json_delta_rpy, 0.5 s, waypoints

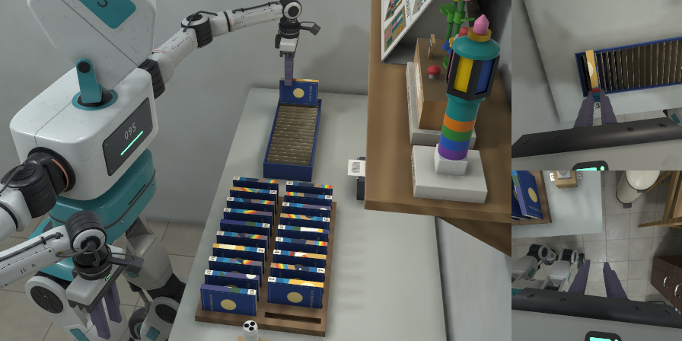R 270 -350 181, 0 0 -100, 0 -100 0, 32. L 282 749 155, 0 1 -100, 21 -98 -1, 14. Base. Camera 841 -971 1191, -29 73 -62, 93 36 -1

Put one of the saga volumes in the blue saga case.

{"right": {"position": {"x": -0.2, "y": -0.2, "z": 0.0}}, "left": {"position": {"x": 0.1, "y": -0.5, "z": -13.2}, "rotation": {"roll": 0.1, "pitch": -0.3, "yaw": 0.0}, "grip": 0.00}, "base": {"forward": 0.0, "left": -0.1, "turn_left": 0.0}}
